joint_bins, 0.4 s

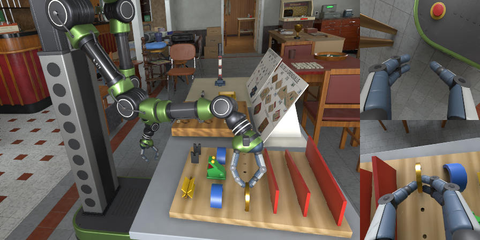R joints 14 26 73 157 52 -18, 674 -481 814, -3 -57 -82, -100 5 0, 4, tips 0 -12 144, 12 10 146, -12 10 146. L joints 60 -8 38 -15 -60 -34, 126 280 381, 22 -11 -97, -93 -34 -17, 40, tips 0 29 146, 12 -28 147, -12 -28 147. Torso joints 560. Base. Camera 609 -1084 1284, -18 90 -40, 98 16 -7

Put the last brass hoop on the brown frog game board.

125 128 147 130 147 123 0 128 128 128 128 128 128 128 128 128 128 128 128 128 128 128 81 128 128 128 128 128 128 128 128 128 128 128 128 128
